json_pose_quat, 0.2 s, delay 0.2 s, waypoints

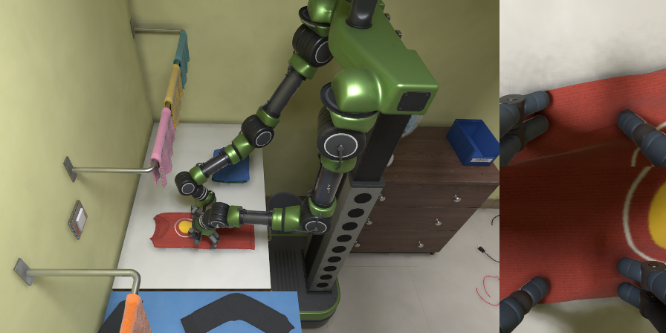R 468 12 804, 0 0 -100, 100 7 0, 57, tips 0 -38 145, 12 37 146, -12 37 146. L 468 140 804, 0 0 -100, 94 -34 0, 58, tips 0 38 146, 12 -36 147, -12 -37 147. Base. Camera 355 887 2075, -5 -68 -73, -100 2 5
{"right": {"position": [0.468, 0.012, 0.804], "rotation": [0.002, 0.682, 0.731, 0.001], "gripper": 0.057, "thumb": [0.000, -0.038, 0.145], "index": [0.012, 0.037, 0.146], "middle": [-0.012, 0.037, 0.146]}, "left": {"position": [0.468, 0.140, 0.804], "rotation": [0.001, 0.817, 0.576, 0.002], "gripper": 0.058, "thumb": [0.000, 0.038, 0.146], "index": [0.012, -0.036, 0.147], "middle": [-0.012, -0.037, 0.147]}, "base": [0.000, 0.000, 0.000]}

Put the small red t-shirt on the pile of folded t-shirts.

{"right": {"position": [0.468, 0.012, 0.802], "gripper": 0.058}, "left": {"position": [0.468, 0.140, 0.798], "rotation": [0.000, 0.821, 0.571, -0.002], "gripper": 0.057, "index": [0.012, -0.037, 0.147]}}
